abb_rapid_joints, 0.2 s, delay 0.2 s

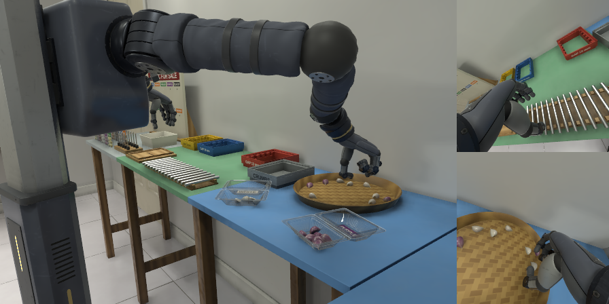R joints 67 75 -93 103 38 -61 89, 510 -467 59, 0 0 -100, 76 -65 0, 19, tips 17 23 107, 17 71 108, 6 43 74, -10 41 66, -21 39 60. L joints 80 69 -88 142 46 -78 78, 420 220 185, 0 0 -100, -100 0 0, 60, tips 15 -10 124, 21 -84 125, 4 -84 125, -12 -85 122, -27 -87 109. Torso joints 697. Camera -387 -807 352, 73 65 -22, 66 -75 -5
T_ROB_R: MoveAbsJ [67.5,75.2,-92.9,103.2,37.7,-60.7,89.2], vmax, fine, tool0;
T_ROB_R: g_MoveTo 19.5;
T_ROB_R: Set_thumb [17.1,22.6,106.9];
T_ROB_R: Set_index [16.8,70.8,107.6];
T_ROB_R: Set_middle [5.8,43.4,73.7];
T_ROB_R: Set_ring [-9.8,40.7,65.7];
T_ROB_R: Set_little [-21.2,39.3,59.7];
T_ROB_L: MoveAbsJ [79.7,68.7,-88.3,141.7,45.5,-78.3,77.6], vmax, fine, tool0;
T_ROB_L: g_MoveTo 59.7;
T_ROB_L: Set_thumb [15.1,-9.7,124.3];
T_ROB_L: Set_index [21.0,-84.4,125.5];
T_ROB_L: Set_middle [4.1,-84.3,125.4];
T_ROB_L: Set_ring [-12.4,-85.3,121.7];
T_ROB_L: Set_little [-27.5,-86.9,108.8];
Set_torso [697.4];

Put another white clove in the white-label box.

T_ROB_R: MoveAbsJ [66.3,68.4,-91.0,92.3,39.8,-67.8,98.0], vmax, fine, tool0;
T_ROB_R: g_MoveTo 19.9;
T_ROB_R: Set_thumb [17.1,22.7,106.9];
T_ROB_R: Set_index [17.1,71.3,107.7];
T_ROB_R: Set_middle [5.8,43.4,73.8];
T_ROB_R: Set_ring [-9.8,40.8,65.8];
T_ROB_R: Set_little [-20.8,39.4,58.9];
T_ROB_L: Set_thumb [15.2,-9.4,124.3];
T_ROB_L: Set_index [20.9,-84.6,125.5];
T_ROB_L: Set_middle [4.1,-84.2,125.4];
T_ROB_L: Set_ring [-12.5,-85.1,121.7];
